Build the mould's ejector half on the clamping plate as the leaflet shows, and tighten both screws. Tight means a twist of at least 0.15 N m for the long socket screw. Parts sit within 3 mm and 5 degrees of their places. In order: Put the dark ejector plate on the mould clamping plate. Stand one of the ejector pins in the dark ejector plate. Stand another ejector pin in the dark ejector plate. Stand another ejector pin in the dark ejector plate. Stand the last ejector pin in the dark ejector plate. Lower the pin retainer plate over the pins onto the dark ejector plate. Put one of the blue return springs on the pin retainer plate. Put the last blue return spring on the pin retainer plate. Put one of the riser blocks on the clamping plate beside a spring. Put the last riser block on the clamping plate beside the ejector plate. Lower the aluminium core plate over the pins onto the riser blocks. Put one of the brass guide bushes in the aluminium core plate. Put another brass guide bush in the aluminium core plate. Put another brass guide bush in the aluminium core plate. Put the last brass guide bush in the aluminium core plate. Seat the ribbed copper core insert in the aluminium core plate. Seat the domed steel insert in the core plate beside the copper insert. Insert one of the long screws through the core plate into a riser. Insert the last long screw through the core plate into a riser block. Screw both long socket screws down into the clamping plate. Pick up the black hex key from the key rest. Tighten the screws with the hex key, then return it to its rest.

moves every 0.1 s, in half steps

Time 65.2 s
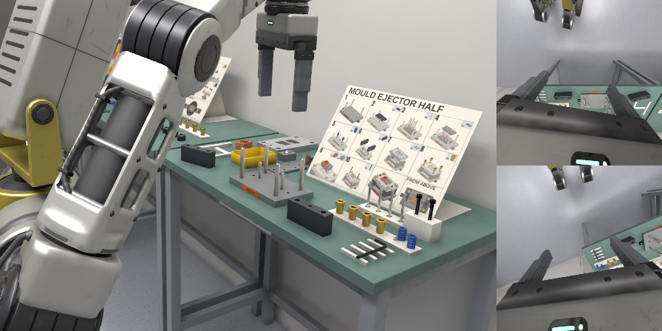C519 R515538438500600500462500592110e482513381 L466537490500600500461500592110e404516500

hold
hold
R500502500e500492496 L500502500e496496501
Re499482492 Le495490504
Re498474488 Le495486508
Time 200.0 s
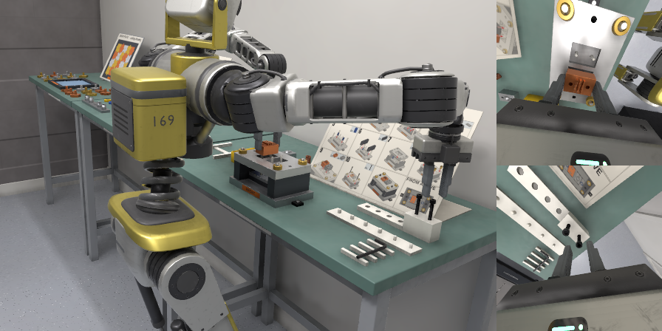C519 R606598500500600500600500510028e571534438 L517595569499600501419500442051e479524628

hold
hold
L500510500
L500522500
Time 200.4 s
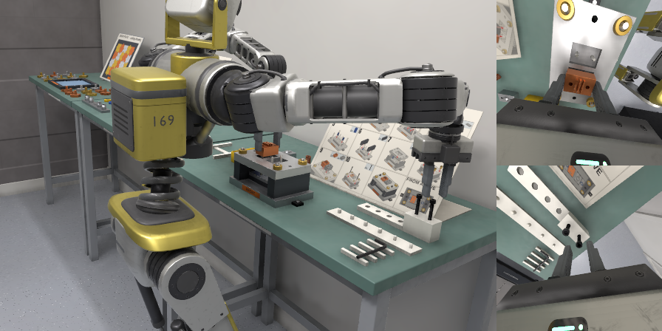C519 R606598500500600500600500510028e571534438 L517596569500600501419500442051e480525628

L499522498
L500516500
L500508500
hold
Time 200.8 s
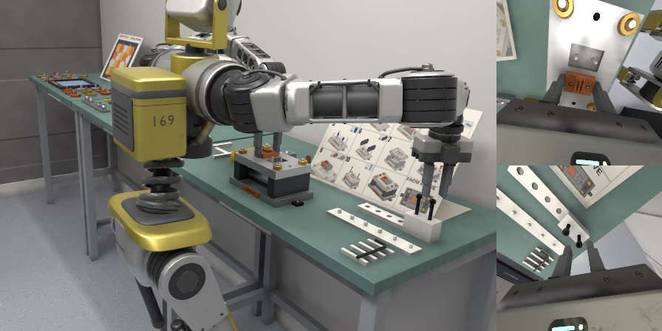C519 R606598500500600500600500510028e571534438 L517599569499600501419500442051e481527628

hold
L500502500500500500510
L500500500500500500509
hold
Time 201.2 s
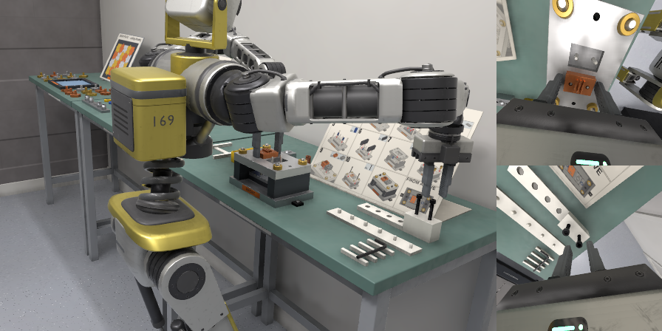C519 R606598500500600500600500510028e571534438 L517600569499600500419500442060e480527628

L500496500
L500482500
L500462500
L503430503
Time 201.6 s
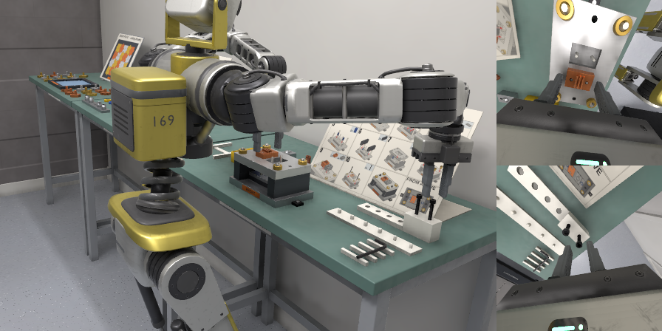C519 R606598500500600500600500510028e571534438 L517594569499600501419500442060e480525628

L512408510e477452496
L528422524
L541454540
L546494573
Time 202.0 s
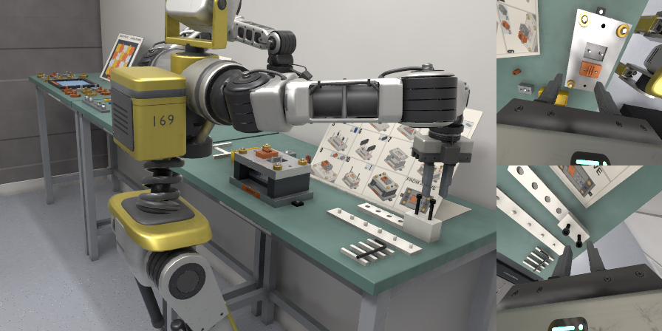C519 R606598500500600500600500510028e571534438 L523580575499600500419500442060e475519628

L541524600500500500503
L532546616
L525554621501502497500
L522556622
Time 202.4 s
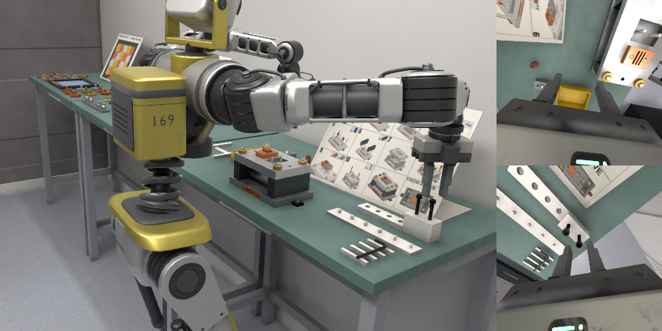C519 R606598500500600500600500510028e571534438 L530589600500600500418500442063e468527634

L520556623500502500503e471530515
L520556623500502500500
L520556618
L517562604
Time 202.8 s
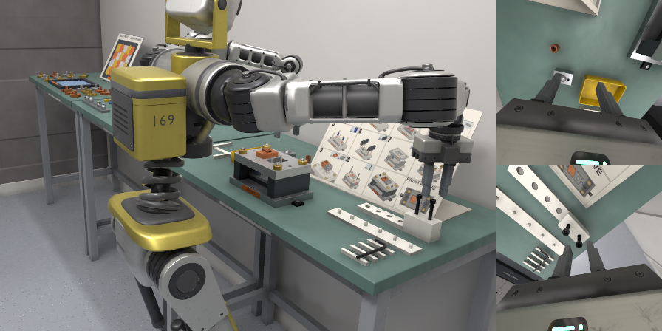C519 R606598500500600500600500510028e571534438 L534601626499600499418499443066e464534636

L516564588
L509558554502502499500
L506546521
L503526503
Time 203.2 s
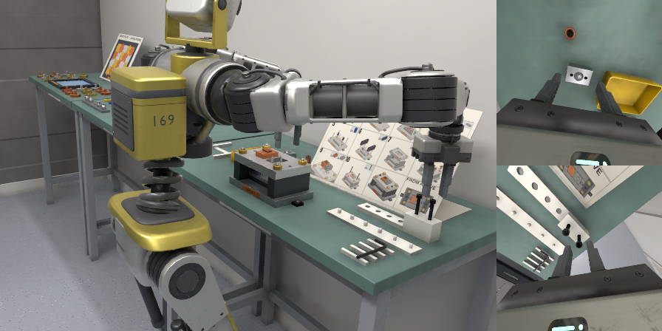C519 R606598500500600500600500510028e571534438 L536613635499600500417499444066e466540636

hold
hold
hold
L502516499
L502530499
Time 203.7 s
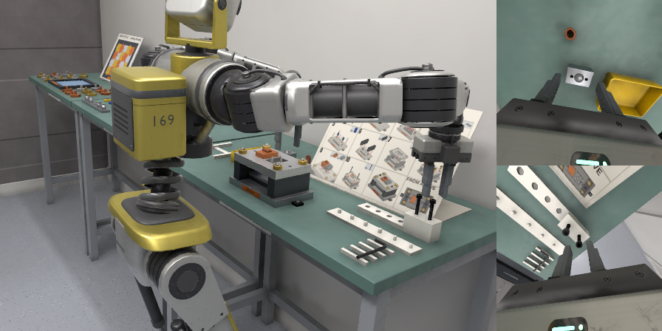C519 R606598500500600500600500510028e571534438 L536614635500600500417500444066e466541636

L502534499
L502526499
L500514500
L500504500
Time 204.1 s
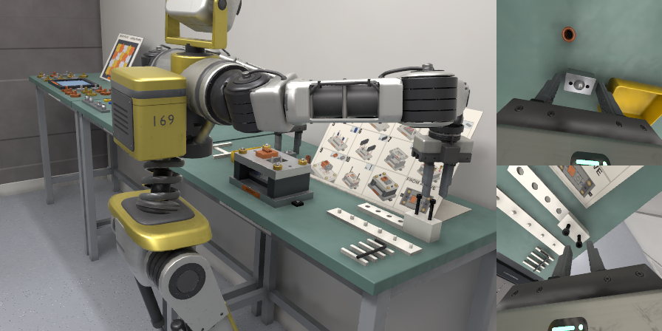C519 R606598500500600500600500510028e571534438 L536620635499600500417500444066e467544636

hold
L500500500500500500473
hold
hold
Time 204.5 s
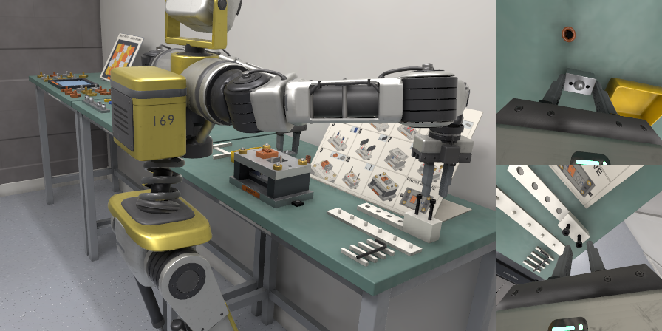C519 R606598500500600500600500510028e571534438 L536620635500600500417500444051e467544636

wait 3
L499484498
L500464496
L499430485
L495406468e485454501
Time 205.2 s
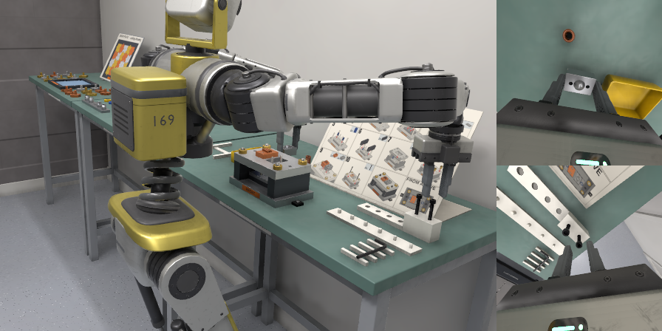C519 R606598500500600500600500510028e571534438 L536613634500600500417500444051e466541636

L489406440e485450499
L485424414500498500500
L481446392
L480462382
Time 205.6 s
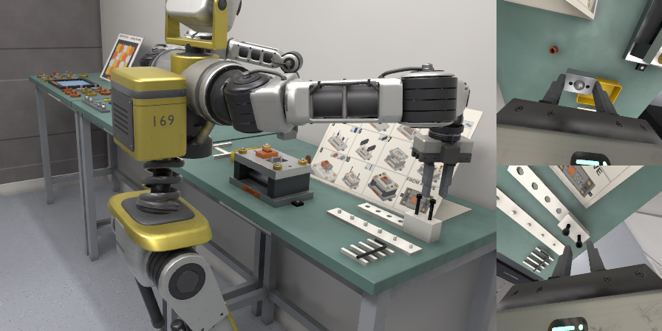C519 R606598500500600500600500510028e571534438 L533596617500600501418500443051e464532636

L478470376
L477472374498498501500
L479472374e540470481
L479474375e552466472
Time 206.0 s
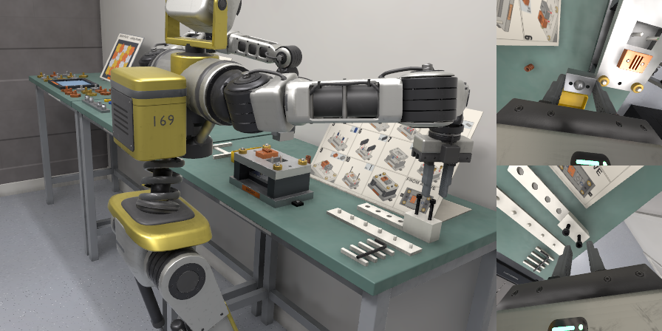C519 R606598500500600500600500510028e571534438 L528590590500600500418500443051e470527633

L478472376e559464463
L479476380498498501500
L481490398
L487508424
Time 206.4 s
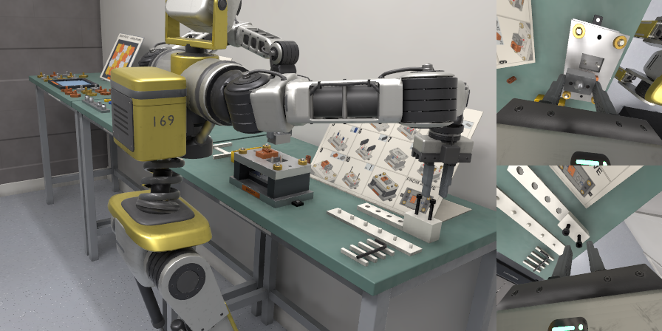C519 R606598500500600500600500510028e571534438 L524586566500600500419500442051e483521625

L492522456
L497530480
L500520494
hold
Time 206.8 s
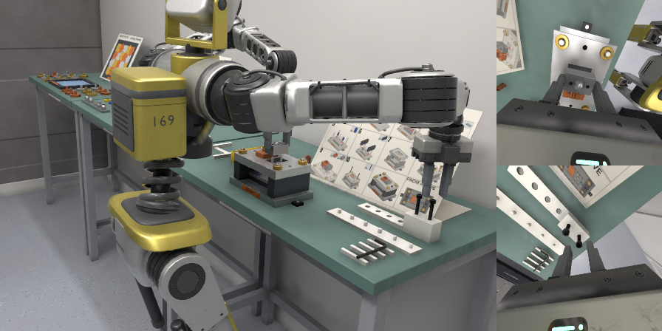C519 R606598500500600500600500510028e571534438 L522591560500600500419500442051e488522622

hold
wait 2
L503498501502500499500
hold
L502500499
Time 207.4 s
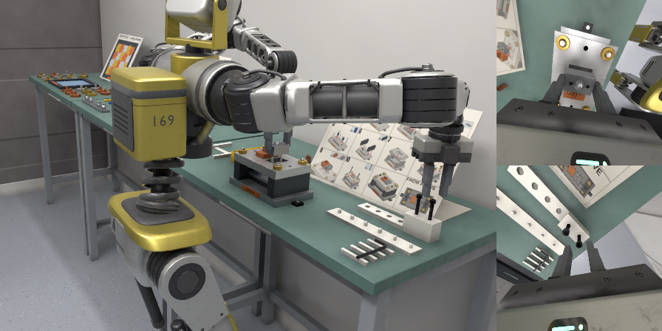C519 R606598500500600500600500510028e571534438 L523591560500600501419500442051e488522621

L500504500501500502500
L500510500
L500514500
L499514498
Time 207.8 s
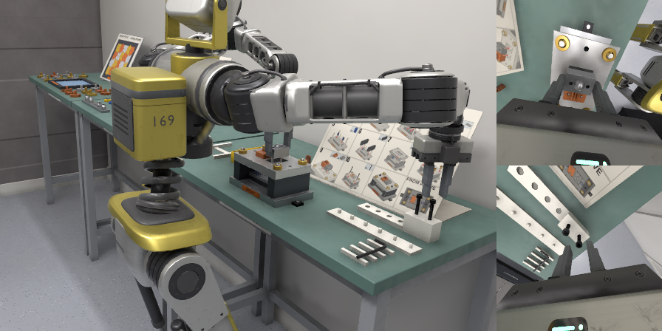C519 R606598500500600500600500510028e571534438 L523594560499600501419500442051e489523621

hold
L500500500
hold
hold
R500508500 L500510500
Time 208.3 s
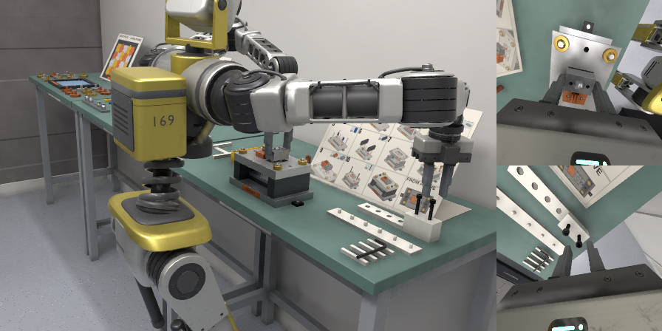C519 R606598500500600500600500510028e571534438 L523595560499600501419500442051e490524621

R500518500e501498502 L500522500
R500522500 L500524500
R500516500 L500516500
R500510500
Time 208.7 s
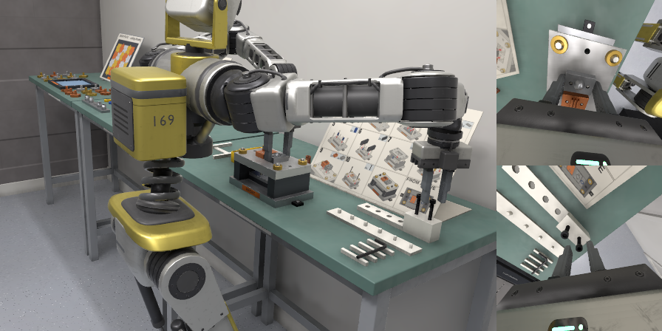C519 R606601500500600499600500510028e571534438 L523599560499600501419500442051e491526621

L500500500
R500500500
R500500500500500500472
hold
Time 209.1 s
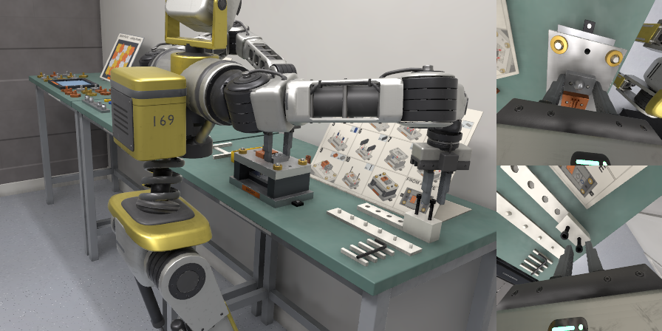C519 R606602500500600500600500510012e571534438 L523599560499600501419500442051e491526621

hold
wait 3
L500502500500500500510
L500500500500500500509
hold
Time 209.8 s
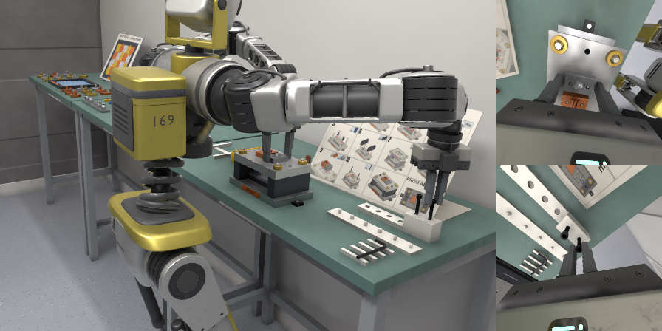C519 R606602500500600500600500510012e571534438 L523600560499600501419500442060e491526621

R500496500 L500496500
R500482500 L500484500
R498462501 L498466501500498500500
R498432501 L497438503500494500500
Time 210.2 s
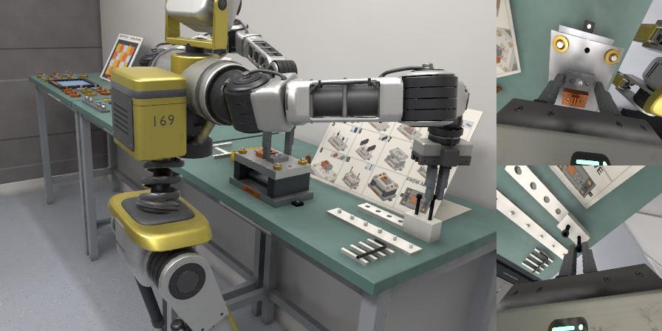C519 R606598500500600500600500510012e571533438 L523596560499600501419500441060e490525621

R495408504 L492416507500488500496e471452502
R480398516 L482414520500468500500
R461404532 L470428535500448500496
R437430553e500462523 L465454543500436500500
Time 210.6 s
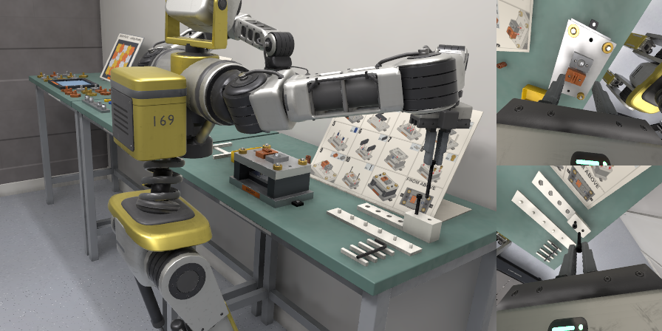C519 R602578503500600500600500510012e570527439 L519579564500600501434500424052e480515624

R417458569e504464535 L463474544500432500496
R405482578e508470544 L461490544500430500500
R400492582e511476553 L461496544500430500496
R398498582e510474562 L462502546500430500500
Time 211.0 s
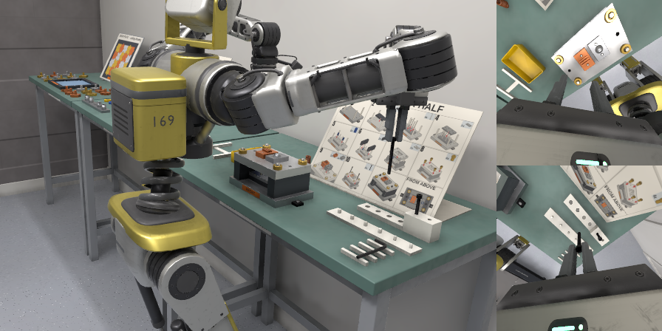C519 R582572519501600499600500510012e571520448 L511575574500600500481500402044e466514629

R400500582e507470572 L462504546500430500496
R400498582e502468580 L461504544501430502500
R400498582 L461504544501430502496
R400498582 L461504544500430500500
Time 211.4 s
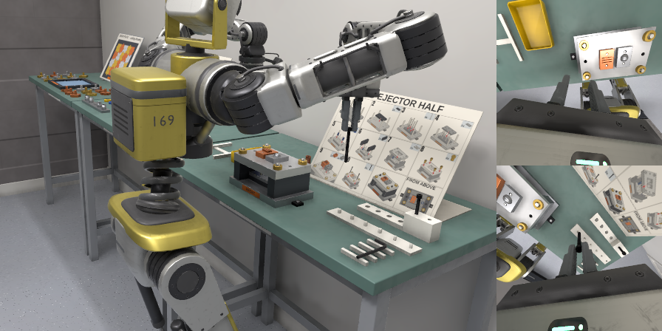C519 R561571537500600499600500510012e572513466 L503576583500600500533500405036e451516633

R400498582 L462504546500430500497
R398498582 L462504546500430500500e429524505
R400498582 L461504544500430500496e430526500
R400498582 L461504544500430500500
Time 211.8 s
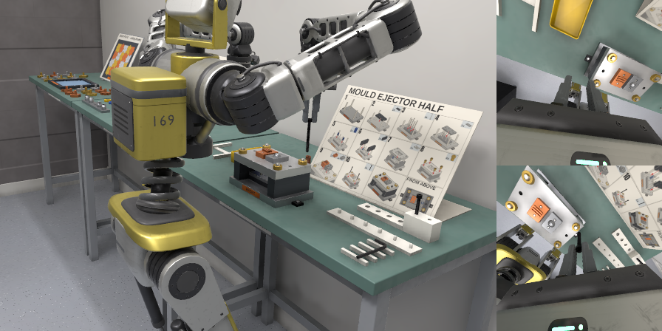C519 R539571555500600499600500510012e567509489 L494577593500600500576500435029e435522635

R400498582e446484601 L462504546501430502496
R400498582 L462504546501430502500
R404500580 L461504544500430500496
R418512567 L462506542500432500500
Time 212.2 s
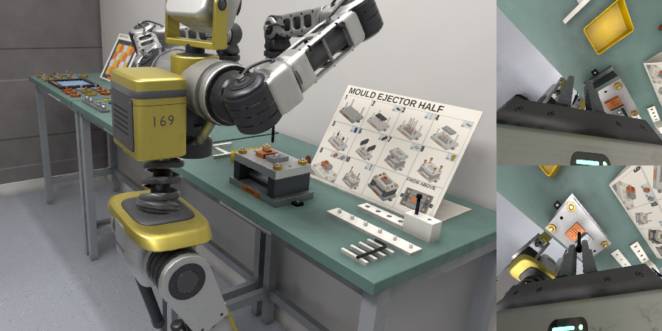C519 R517571572500600499600500510012e554507511 L486578603500600499598500482021e421532634

R438524551 L466510540501438502500
R466532530 L478518527501458502500
R488534513 L488524515500478500500
R497522503 L495516504502492499500
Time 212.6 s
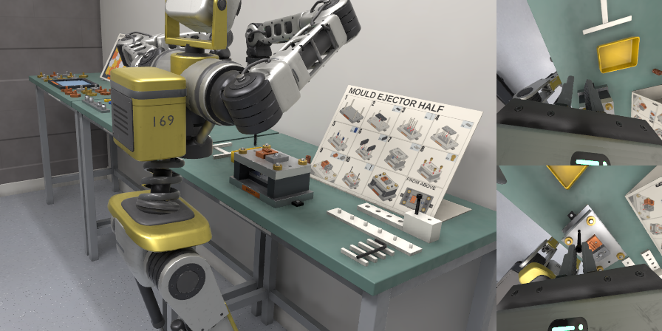C519 R508577580500600499600500510012e547510520 L481581609500600499599500515021e413540631

R500508500
hold
hold
R502500499
hold
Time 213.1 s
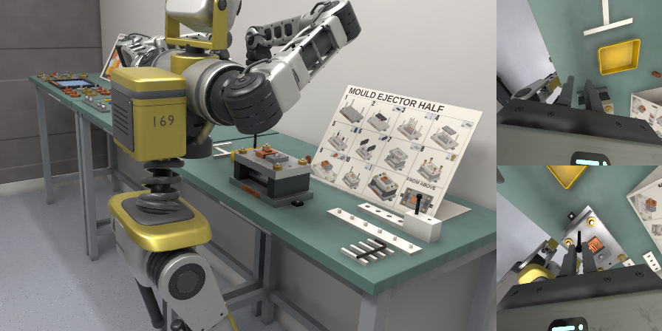C519 R508578580500600499600500510012e547510521 L480582609500600500599500516021e413541631

R502506499
R500512500
R500516500
R500516500
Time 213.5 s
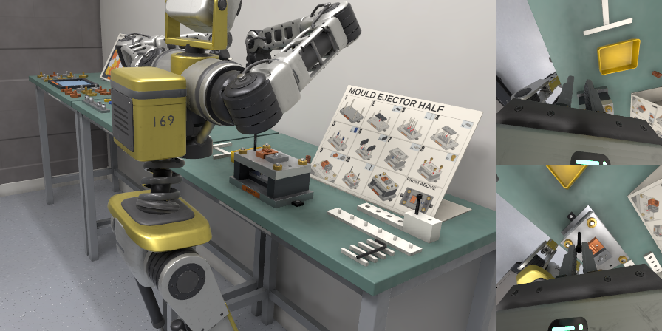C519 R509581580500600500600500510012e548511521 L480582609500600500599500516021e413541631

hold
hold
hold
R500514500
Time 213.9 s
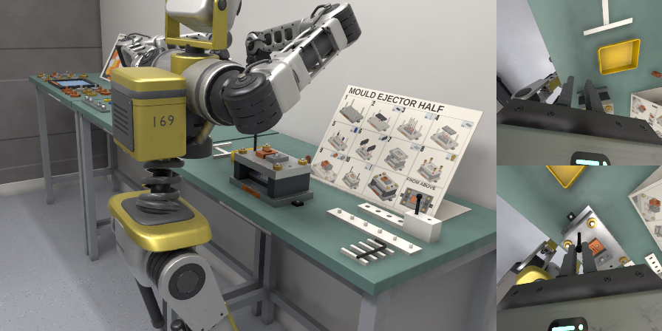C519 R509582580500600500600500510012e548512521 L480582609500600500599500516021e413541631

R500532500
R500548500
R500554500
R500554500
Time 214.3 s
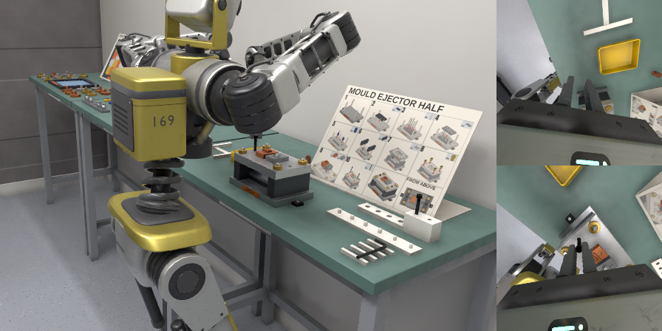C519 R509592580500600499600500510012e548516523 L480582609500600500599500516021e413541631

R500550500
R500536500
R500522500
hold
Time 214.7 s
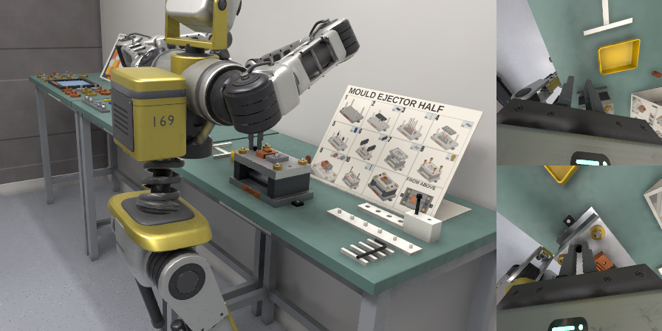C519 R509599580500600500600500510012e549520525 L480582609500600500599500516021e413541631

hold
hold
R502502499500500500510
R502500499500500500509
hold
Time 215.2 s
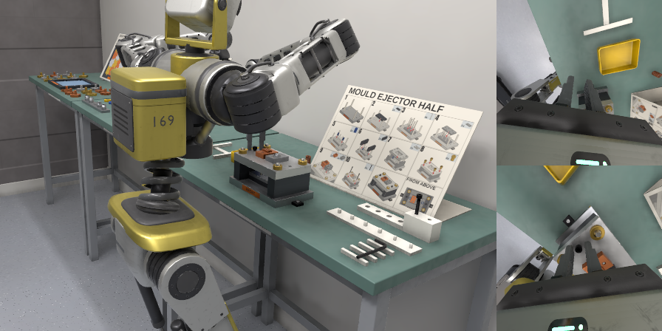C519 R509599580500600499600500510022e549520525 L480582609500600500599500516021e413541631

R500496500
R500482500
R502466499
R515464488
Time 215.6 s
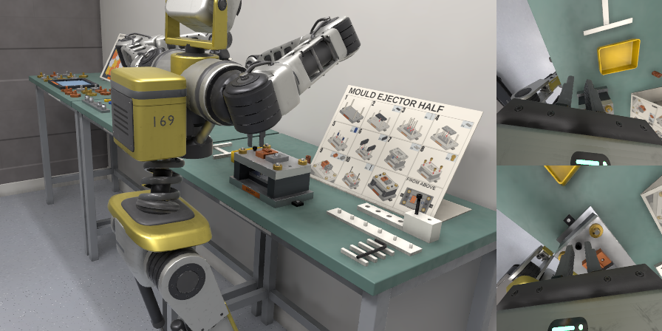C519 R509595579500600500600500510021e549518524 L480582609500600500599500516021e413541631

R535470472
R563484451e548478440
R588496431500500500503e560482420
R601504422e565490405
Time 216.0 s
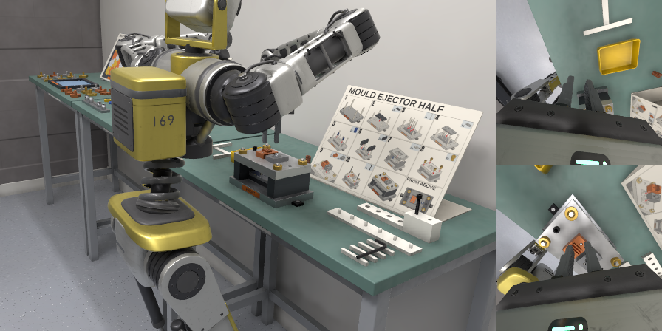C519 R521591570500600500600500510021e558514512 L480582609500600500599500516021e413541631

R604504419
R604504419
R604504417
R604504417
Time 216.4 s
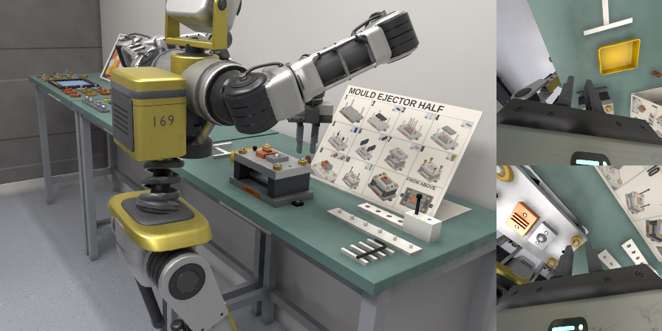C519 R544592552500600500600500510024e570515488 L480582609500600500599500516021e413541631

R604502417e524510391
R604504419e514512394
R604504419499500498503e507518397
R606504418e501524406
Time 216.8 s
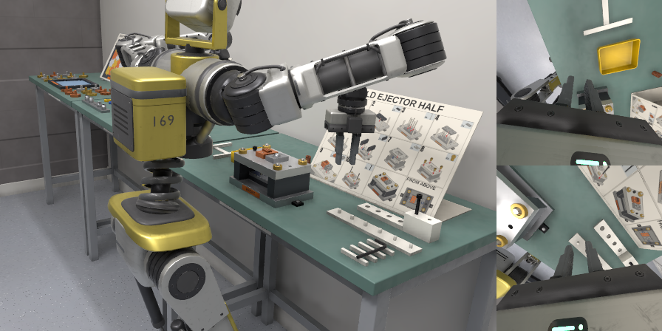C519 R566593534500600500600500510027e574518465 L480582609500600500599500516021e413541631

R606502418e495524412
R604502417e492526422
R602504419e489520436
R593506427
